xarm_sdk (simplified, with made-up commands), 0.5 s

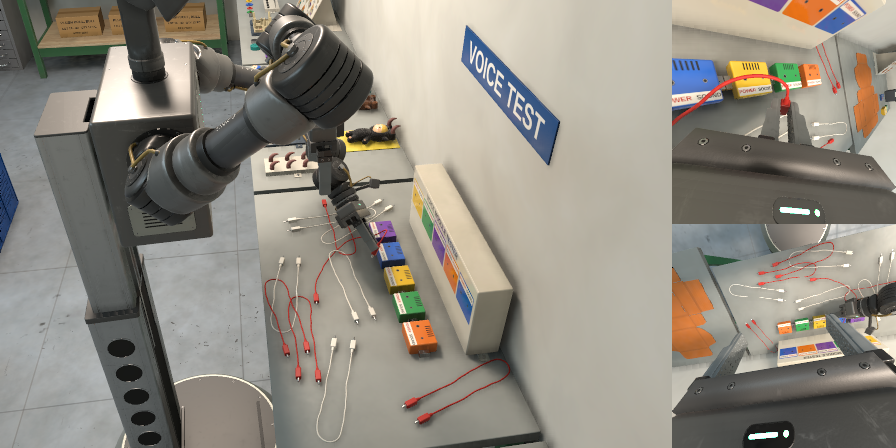R 345 -176 474, 0 0 -100, 0 100 0, 110. L 511 0 124, 39 -67 -63, -45 -74 51, 12. Base. Camera 181 -1137 1086, 16 78 -60, 98 -20 0
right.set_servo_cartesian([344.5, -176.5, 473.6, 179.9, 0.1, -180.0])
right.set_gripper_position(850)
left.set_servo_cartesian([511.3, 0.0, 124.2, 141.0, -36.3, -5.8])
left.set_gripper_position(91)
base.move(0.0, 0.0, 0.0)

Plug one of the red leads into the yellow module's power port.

right.set_servo_cartesian([344.5, -176.5, 473.7, 179.9, 0.1, -180.0])
left.set_servo_cartesian([571.4, 5.5, 81.4, 178.3, -59.7, -52.8])
left.set_gripper_position(2)
